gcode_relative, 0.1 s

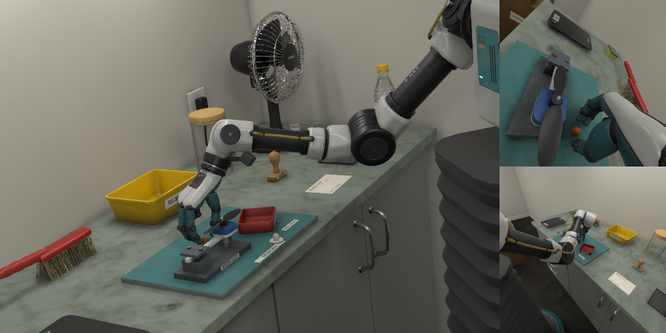R 589 -355 38, 0 -2 -100, 91 42 0, 27, tips 15 26 124, 24 67 125, 6 67 125, -10 41 60, -22 41 54. Base. Camera 709 1344 742, -13 -94 -31, -97 18 -14

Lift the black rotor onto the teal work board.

G91 G1 X-0.4 Y0.0 Z4.6 A0.4 B0.2 C-1.5 S25.4
M100 (ring) -1.0 1.2 0.8
M100 (little) 0.6 -1.9 2.2
